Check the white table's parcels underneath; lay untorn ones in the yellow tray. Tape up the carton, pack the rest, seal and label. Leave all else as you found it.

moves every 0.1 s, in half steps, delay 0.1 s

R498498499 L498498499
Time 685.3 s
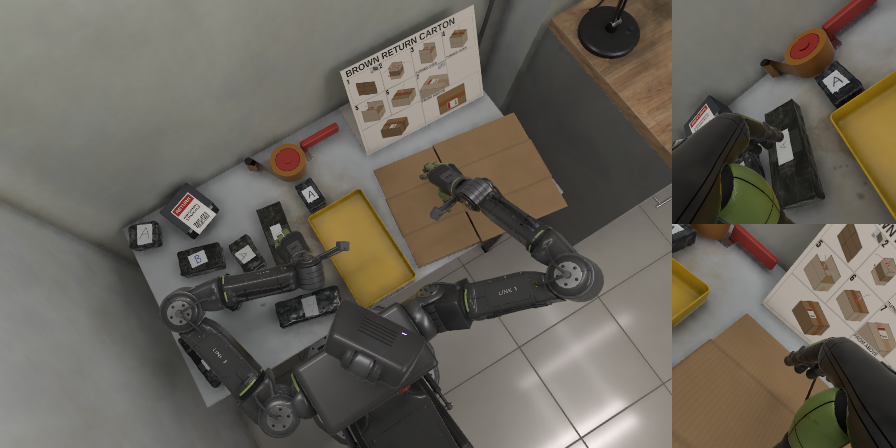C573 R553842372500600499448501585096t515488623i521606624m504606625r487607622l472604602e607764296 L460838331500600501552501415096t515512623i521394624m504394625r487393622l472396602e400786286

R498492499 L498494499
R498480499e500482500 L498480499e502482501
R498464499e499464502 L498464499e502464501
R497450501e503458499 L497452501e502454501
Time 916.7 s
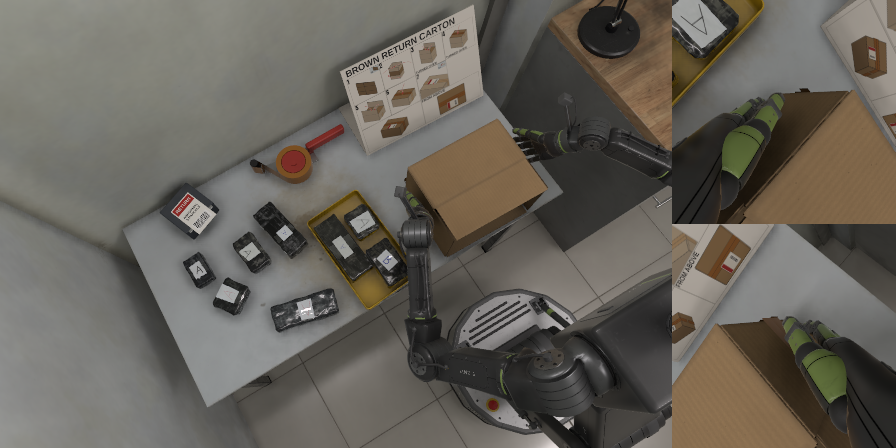C573 R600829390410536473514579559029t555604574i527643596m504653602r482645598l460624584e706806358 L551829364570536562558421480029t554396575i527356597m504347602r482356597l460377585e540815259

R520522463549502527500 L522518462549500527500
R519524465548500528500i500500501 L522520462550500525500e541522403
R517524464550500530500 L522520462550500525500
R517524464551502528500 L522520462550500525500
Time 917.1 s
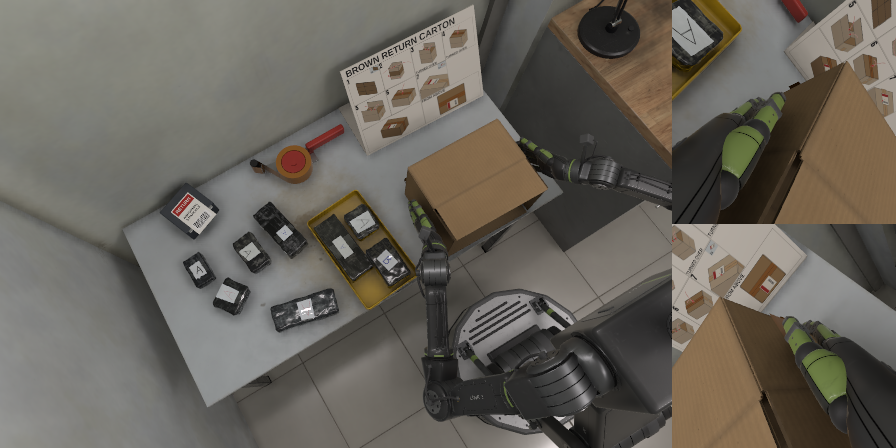C573 R604834383404524484499553585029t555604574i527643597m504653602r482645598l460624584e719814342 L556833356564524573572447455030t556396574i527356597m504347602r482356597l460377585e548822237

R519524465548502526500 L521520464550500525500
R516522470540500523500 L518518469543500521500
R512518477533500519500i500500499 L513514475535498516500
R507512488519502511500 L507508488520498509500
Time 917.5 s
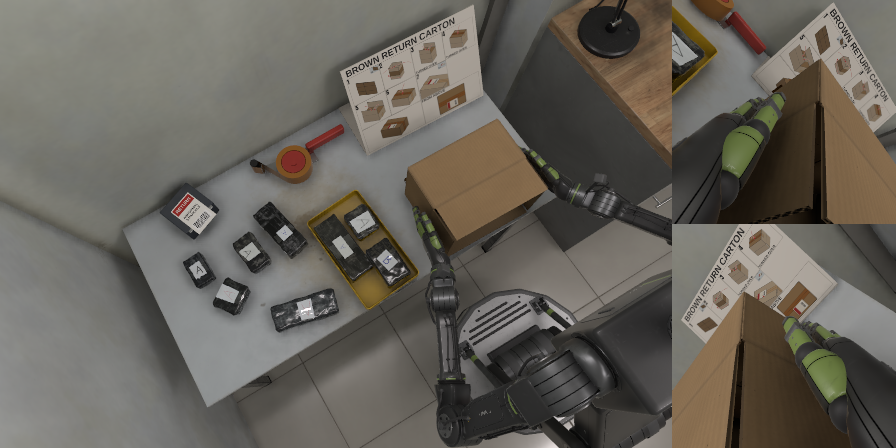C573 R608838375401510490492521597029t555604574i527643597m504653602r482645598l460624584e722823321 L560837349561510579579479442030t556396574i527356597m504347602r482356597l460377585e555823222

R502504497
hold
L500498500
hold
Ri500500501
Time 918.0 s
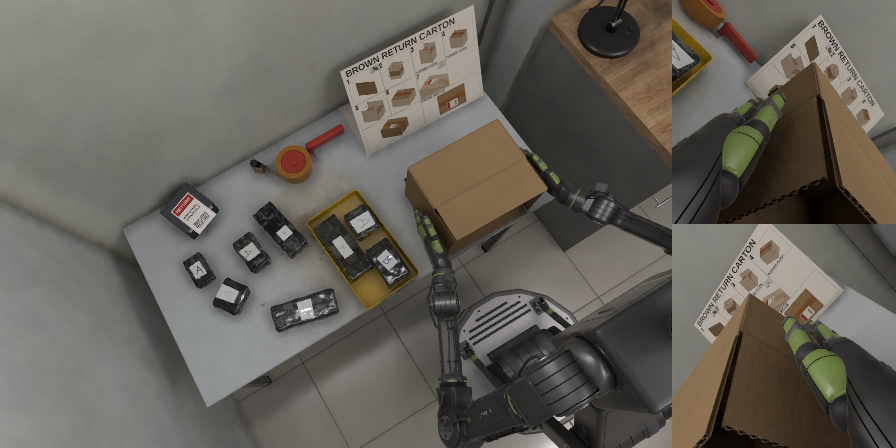C573 R608839375401507491492516598029t555604574i527643596m504653602r482645598l460624584e721826315 L561838348560508579579485441030t556396574i527356597m504347602r482356597l460377585e555822221

R497498498 L503498502
R491498495 L509498505
R486498492 L514498508
R481498489 L520496509
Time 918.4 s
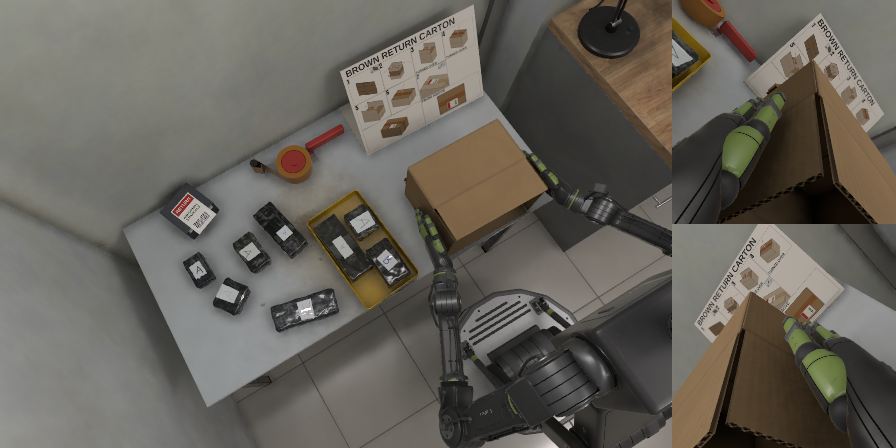C573 R607839374401507491492516598029t555604574i527643597m504653602r482645598l460624584e720826315 L562837349560507579579484441030t556396574i527356597m504347602r482356597l460377585e556823221

R480484491497500498500i500500499 L521484512497500498500
R486458496488500493500 L513458513488500493500
R488434505477500488500m500499501 L505436515478502487500
R488424512464498483500i500499501e510466594 L499426521463502480500m500501500r500501502e498512550
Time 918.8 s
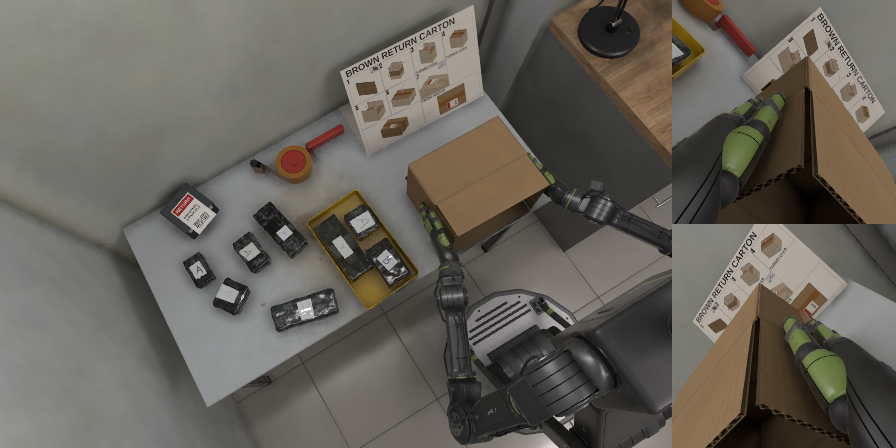C573 R603834373401510491494523597030t555604574i527644596m504654600r482646596l460624584e718827316 L565832352560510579579477443031t556396574i526355596m504345601r482355597l460377585e562826223

R488426516453498477500m501499502e498456617 L494428526454502475500r500501502
R486432524451498473500i500499502r501497503 L490434533451502473500m500502502
R484440528451496473500m501498503l500499500 L489444538449502472500i501502502r500501501
R482450531448496474500i500499502m501497504r501497504 L487454541449502472500m501502502
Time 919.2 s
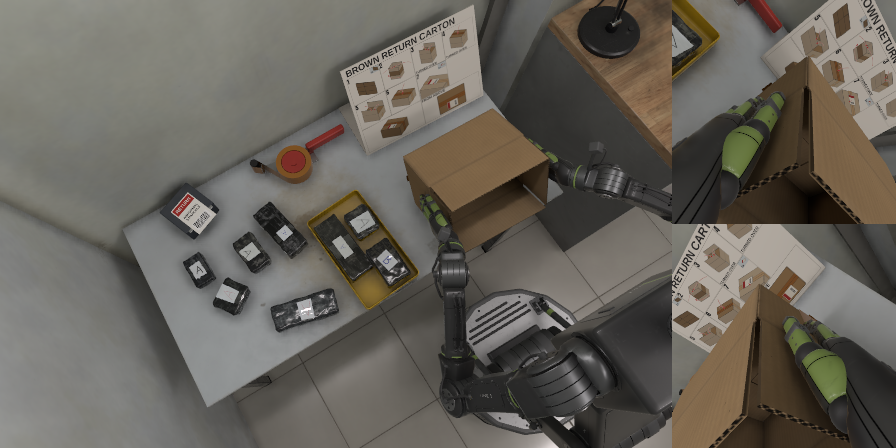C573 R601820378404524486502554584031t555604574i527644596m504655600r482646595l460624584e716819337 L562818357563524574572445457030t556396574i526355595m504346600r482355597l460377585e558828239

R481462535448496474500 L485466545451504473500i501502503m501502503
R479472539450496475500r500497504 L484476546451504473500i500502503
R476482541450496475500m501498502 L483486548449502472500i500503503m500502503
R474494545448498474500l500501498 L484500551449502472500i500502502
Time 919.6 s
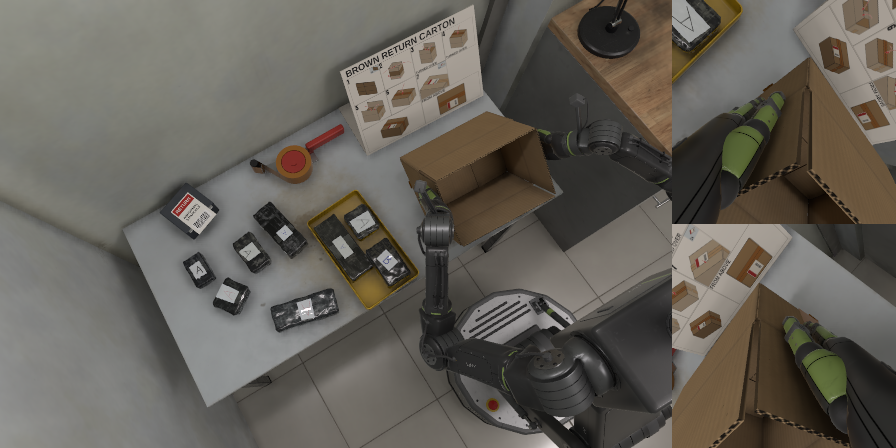C573 R598814387411537474516580558030t555604574i527644597m504655601r482646597l460622586e703809356 L558813367570536562557420483030t556396574i527356596m505346601r483355597l460377585e547819265

R474504545450498475500r501498502l500501498 L483512553451502473500i500501501r500501502
R473516542450498478500m501497504 L482522550452502474500t499501501i500502502
R474524540454498480500m501496504r500497503l500501497 L482528545457502475500
R475528534462500482500m501496504r500497503l500501497 L487532539464502479500i500503503m500502503r500504504e499426572
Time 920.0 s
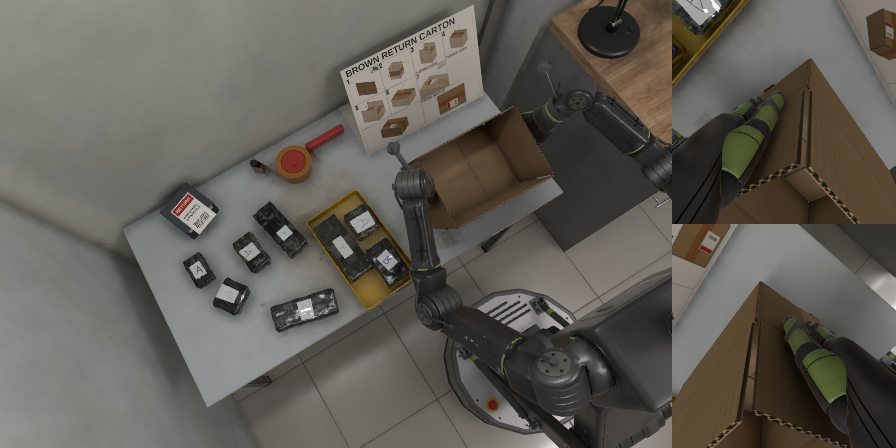C573 R593817397419541458533591525031t555604574i527644596m504655601r483646597l461622587e685799366 L553817377578541547539409515030t555396574i527356596m505346601r483355597l460377585e545805287

R478530526469500486500m501496504r500497503l499502495 L490536533471500483500t499500501r500504504e498424562
R484530519476500490500l499503494 L491532523478500487500t501500501m500501501e502430548
R495526509m501496505l499504493 L493526508m500501501r499500499e503460527
R510518503m500495505r500497504l500502497 L488518493499498497500m499502502
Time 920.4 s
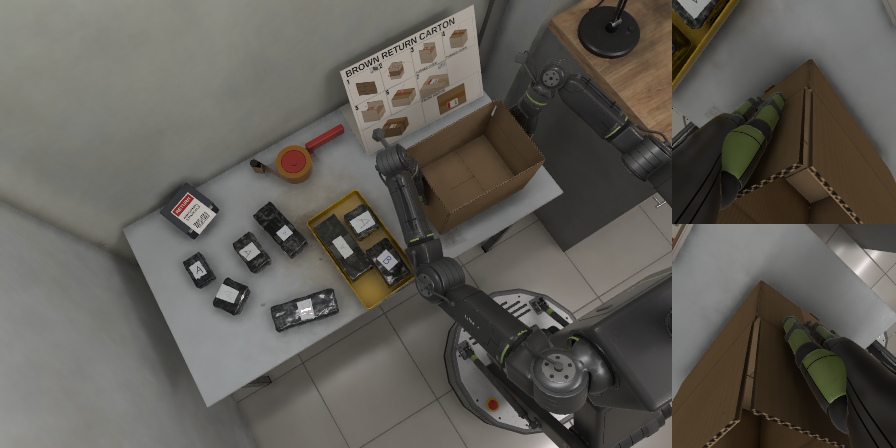C573 R590824403424541450544590507030t555604574i527644596m505654601r483645597l460623586e669790369 L550824383583541537529410533029t555396575i527357597m505347603r483356599l460377585e544790300

R526508506m500496505 L477506480m499501500
R536492510507502504500r499500500 L472490472507498504500t501500499i500499500r500499499
R537480501519502511500i500500499m500502498r500502498l499501499 L482474464519500511500i500498498m500496495
R536472491526500515500m500503497r500502497 L493464456527500514500t500500499m500496495
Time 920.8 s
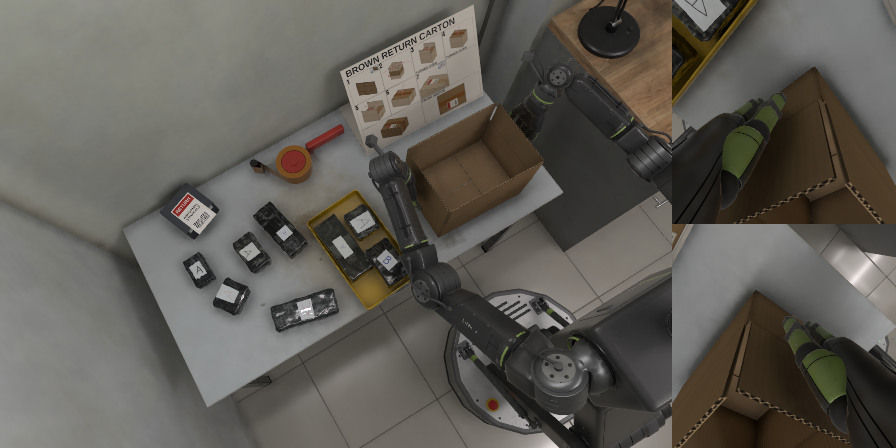C573 R596825405422541452541591510028t555604574i527643598m505650606r482643600l461622586e673791369 L546825380582541539531410530027t556396575i527357598m504351608r482355597l460377585e542791297

R537448485534500518500m500503497 L498438452532500517500i500498497
R538414478539500521500r500501499l500502497 L502408453540500519500i500498497
R537390473540500523500m500500499e579500496 L504388454543502521500
R535382472540500523500l500501498 L506382455541502522500e470500448
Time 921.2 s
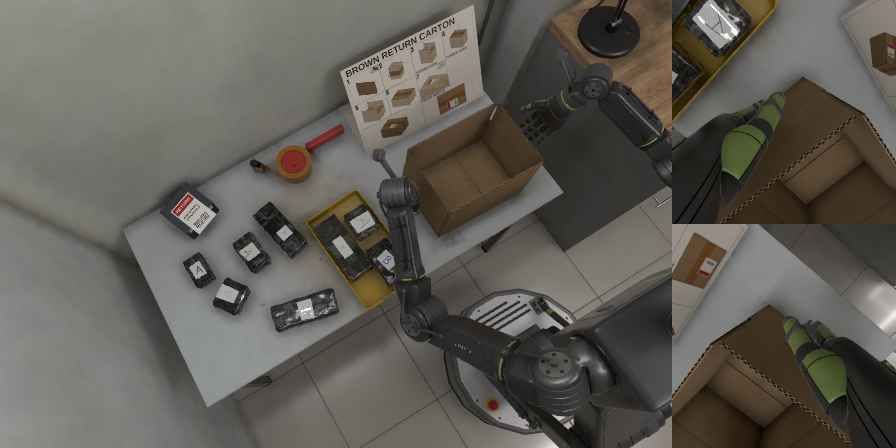C573 R603811402416540463528590534029t555604574i527643597m505653602r482645597l460624585e690797367 L545809370576540551544410506027t556396574i527358600m504350607r482355597l460377585e535801281

R531392474536498521500 L505392461537500520500
R525412478529498517500l500501498 L502410469531502514500
R515446486519498511500l500501498 L500444481518502508500
R506476494 L500476493
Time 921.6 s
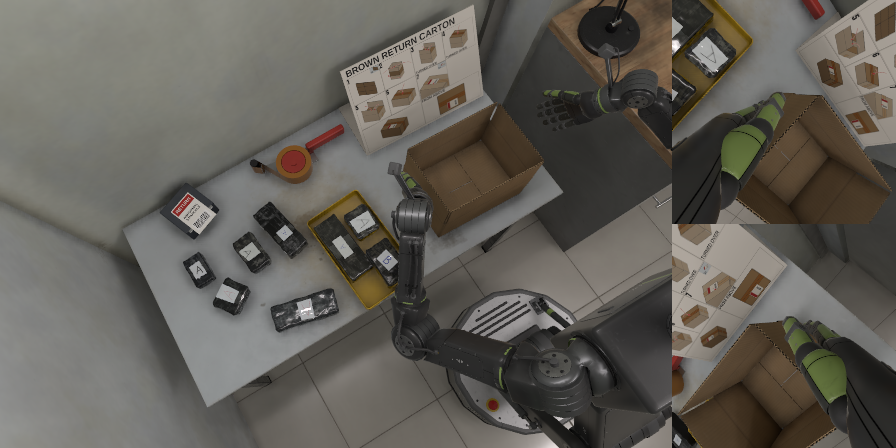C573 R609790398411536472516581556029t555604574i527643596m505653602r482645597l460622586e703795367 L546788362571537560556419484027t556396574i527359600m504350607r482355597l460377585e530800271

L501494498503500499500
hold
R501498498500500500500
R486490489499504495500 L511490504496500502500
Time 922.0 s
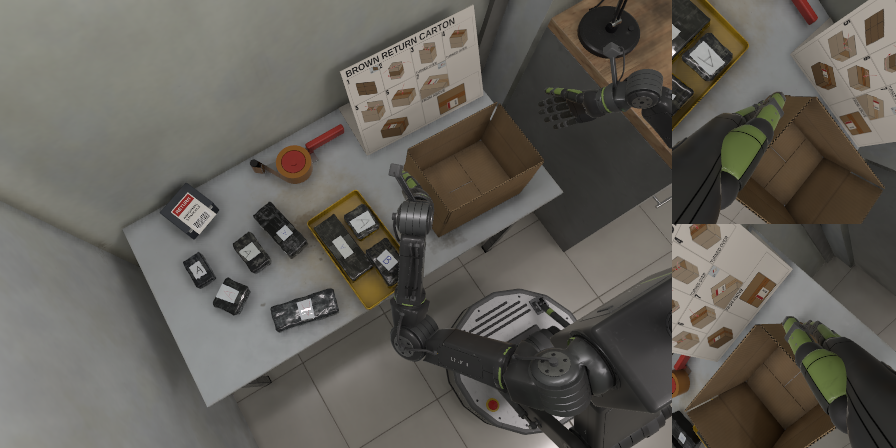C573 R609788398411536472515581557029t555604574i527643596m505653602r482645597l461622587e704794367 L545787362571536561556419482027t556396574i527359600m504350607r482355597l460377585e530800271

R463478476497506489500 L528478516488498505500e497468540
R437480465497508485500 L548480533484496507500e495452555
R415492459502510480500 L569492545484492511500e506454564
R413510458505510480500 L576512545486492515500e512462558
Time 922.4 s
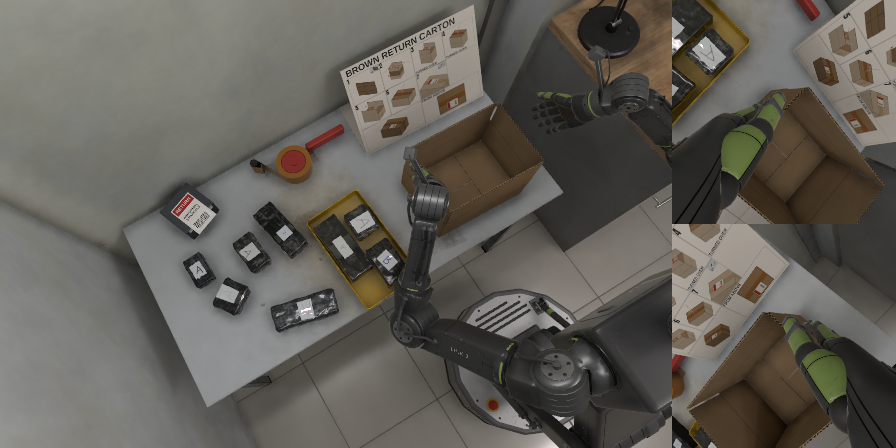C573 R599786393413544476525580555029t555604574i527643596m505653602r482645597l461622587e695791370 L553784368568544559560421491027t556396574i527359600m504350607r482355597l460377585e529794278

R427528462507510483500 L571528537491492515500e519480546
R459552476506506490500 L543552518496494511500
R496570495 L507570500
R536568517 L468568479
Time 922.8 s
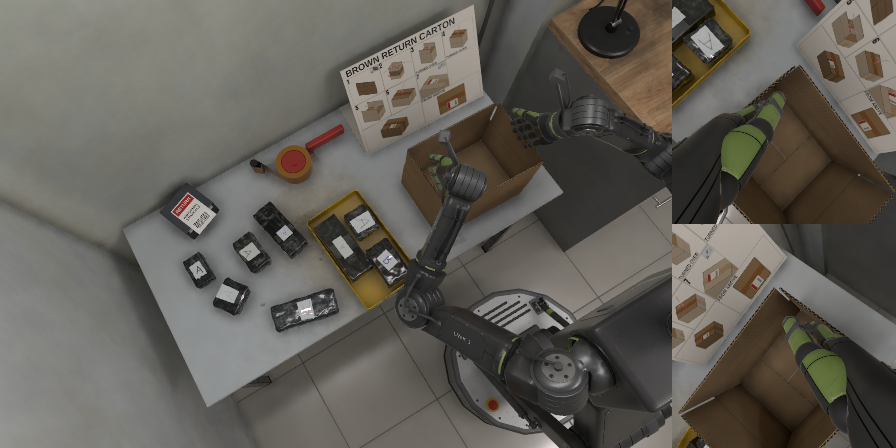C573 R587795387417554483536574557029t555604574i527643596m505653602r482645597l461622587e680790371 L564793375560554559568426499027t556396574i527359600m504350607r482355597l460377585e532790287

R570548535 L435548461
R581546541m499500500 L420546455r500499499
R575560538m499501499r500500499 L423560457
R557578529m498502498r499501498 L442578468m500496495
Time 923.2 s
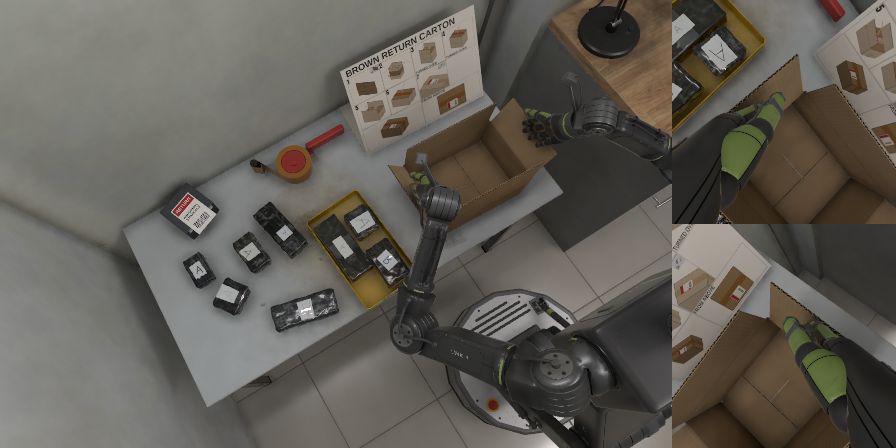C573 R600807394417553483535574557028t555604574i527643596m506650605r483643600l461622587e694796367 L551805367560553560568426498026t556396574i527359600m504352608r483359601l460377585e529796274

R535590519r499502497 L465588481m500495494r499496495
R520558509497500501500m497503497r498503497 L479556488499500497500m500495493r499495494
R514502504495498504500m498504496e519496500 L487502490501502494500m500495493
R514448504495496509500m498504496r498503497 L489448491505504491500m500495493r498497497e481478496
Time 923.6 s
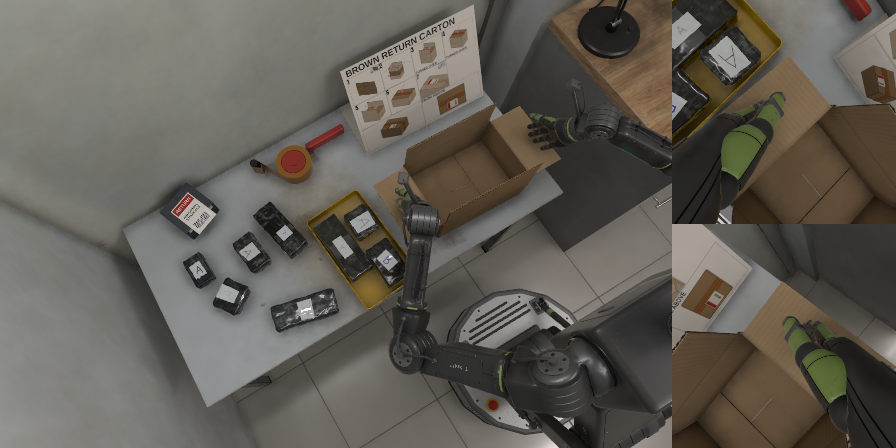C573 R607820397417553482535575557029t555604574i527643596m504652603r483644598l461622587e704802362 L544819364561553559566425498027t556396574i527359600m505350606r483356598l460377585e528802263

R515414502492494514500m499503497l499502497 L488412488507508488500m500495493
R514396499493494517500m499503496r499500500 L490396489508508486500m500496495r498498498
R511394497494492515500m499502497r501499501 L495394492508506486500r499498498
R505402496493492512500m500501498 L500402496507506488500m500498498
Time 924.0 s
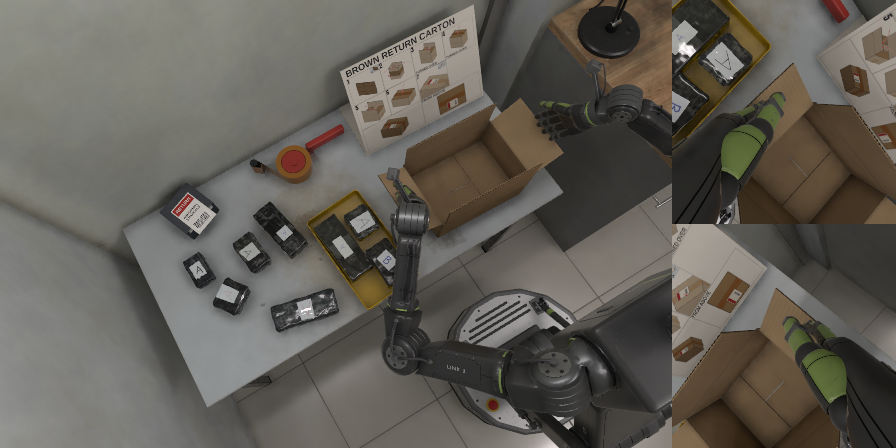C573 R610802398413543476525580554030t555604574i527643596m503655600r481646596l460622587e706796365 L543800362568544559559420491028t556396574i527359600m505348604r481354596l460377585e524796263

R500418496495494509500m501501499r501499501 L504418498504506489500m500498498r501501502
R498446496497498505500m501501499 L503446499504504493500m500498497r501502503
R499476497 L503476499m500498497r501501502
Lr500501501
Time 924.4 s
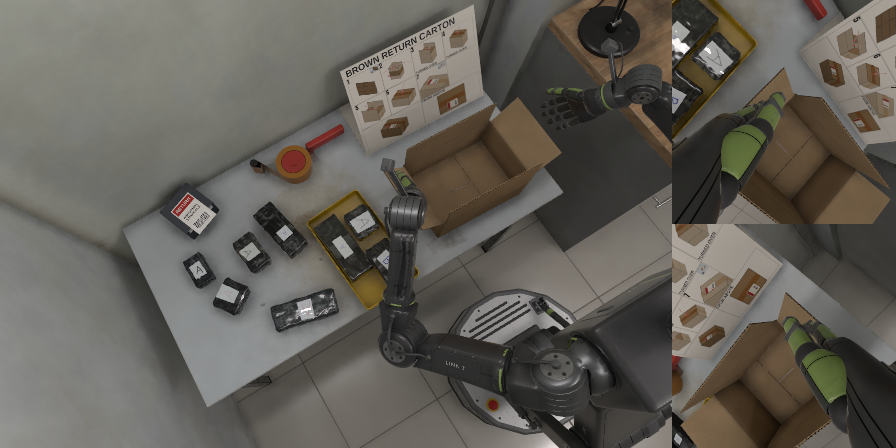C573 R609787397412538472519583552030t555604574i527643596m504655600r482645597l460622587e704790369 L543785362573537558554417486029t556396574i527359600m505347603r482354597l460377585e522790267

Lm500498498
hold
Lm500498497r500501500
hold
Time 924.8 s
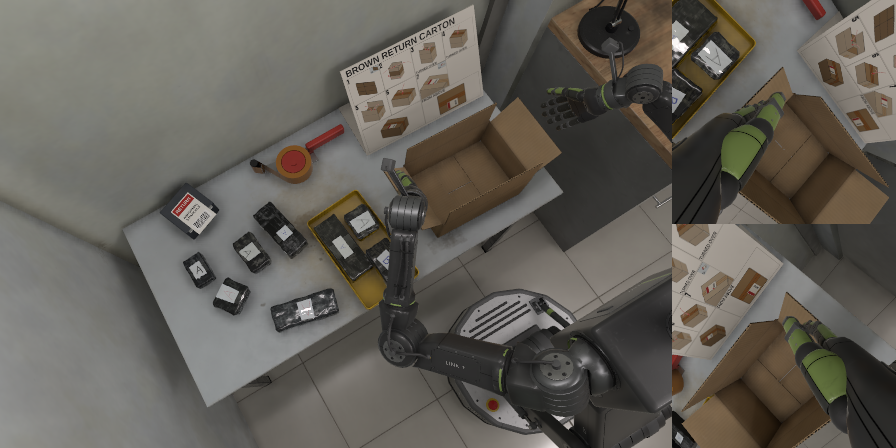C573 R609787397412538472519583552030t555604574i527643596m504655600r482645597l460622587e704790369 L543785362573537558554417486029t556396574i527359600m505346601r482357600l460377585e522790267

Lm500501500r500501500
R502500497 Lm500501501r500496495
hold
hold
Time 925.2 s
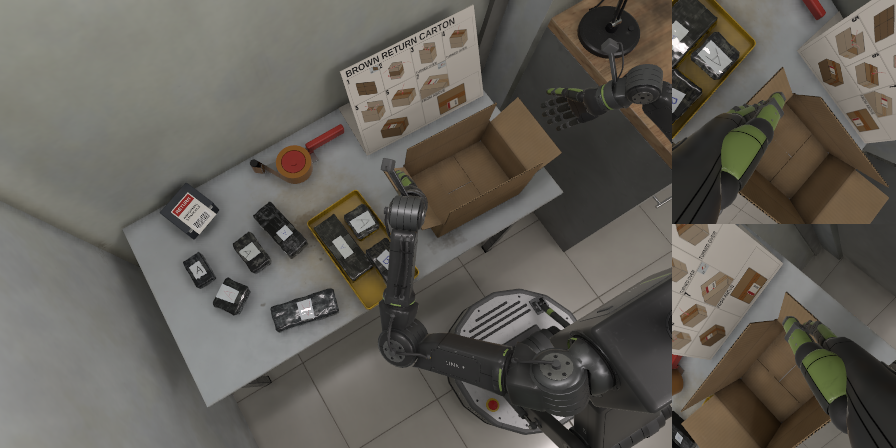C573 R610787397412538472519583552030t555604574i527643596m504655600r482645597l460622587e704790369 L543785362573537558554417486029t556396574i527359600m505346601r483360603l460377585e522790267

R505498503497498501500 L495498497497500498500
R526504520483498497500 L469504489487502487500
R547514535469498493500 L444514481478502478500
R547540535466496494500 L439538481477502477500
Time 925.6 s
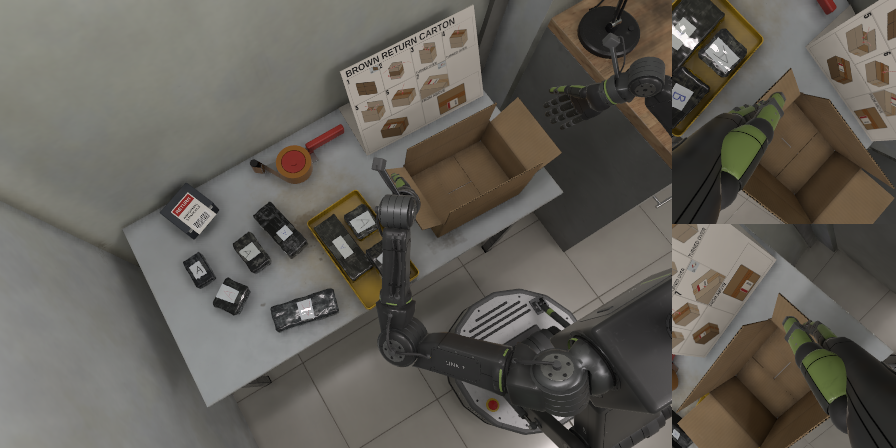C573 R613788400413536468520587544030t555604574i527643596m504655600r482645597l460622587e704790369 L539786360576536555548413492029t556396574i527359600m505346601r483358602l460377585e522789268

R533564527473496498500 L456562483482504480500
R506568506485498503500 L490568497492504486500
R479552488494500503500 L523554509500502493500
R460516474 L543518518
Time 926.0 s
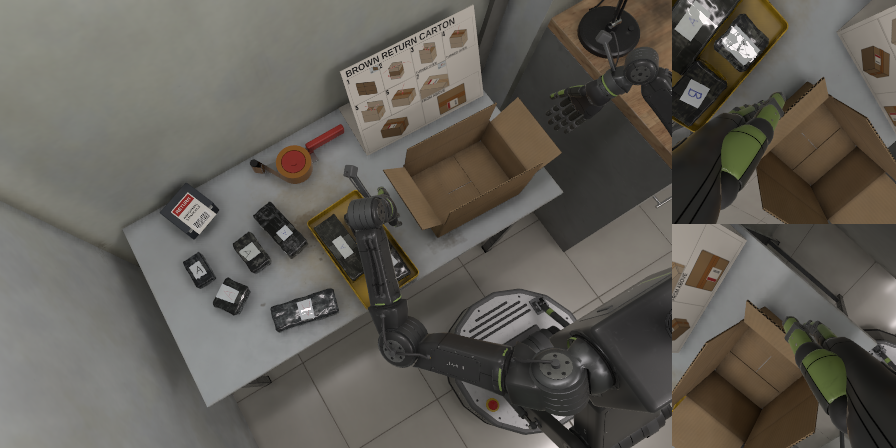C573 R617801404414530460520594529030t555604574i527643596m504655600r482645597l460622586e706792367 L533799359582531549535406500029t556396574i527359600m505346601r483358602l460377585e523790267

R450482470 L553482524
R444470469502500501500l500502498 L556468526
R443476466497498505500i500501500l500501498 L558474527502500497500
R443490466491496515500i500501500l500502498 L560490528507502483500r499497496
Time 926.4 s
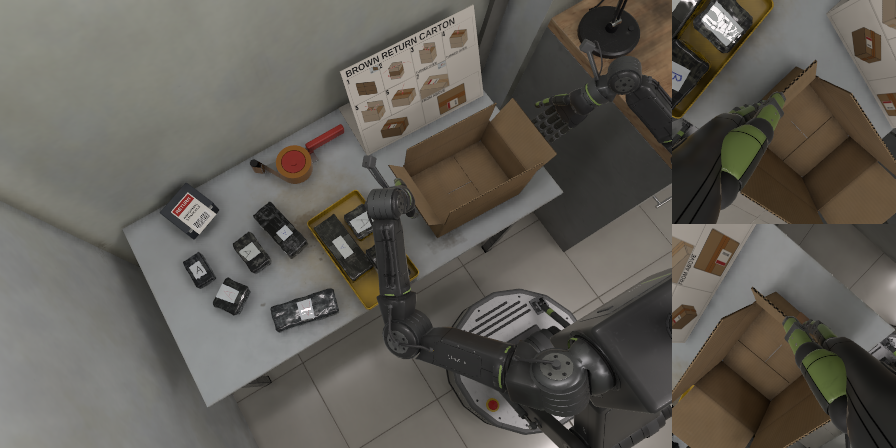C573 R606798398413530460519594529031t555604574i527644595m504655600r482645597l460623586e699794368 L544796364582530549535406499029t556396574i527358599m505346601r483358601l460377585e525792272

R447504468488496523500i500499502 L558508527513504475500
R457514475487496525500m500499502l500499500 L548516521514504473500i500498497r500501500
R467516481490496522500l500499501 L536516514512504479500r500498497
R484510488m501498501 L519508507m499501501
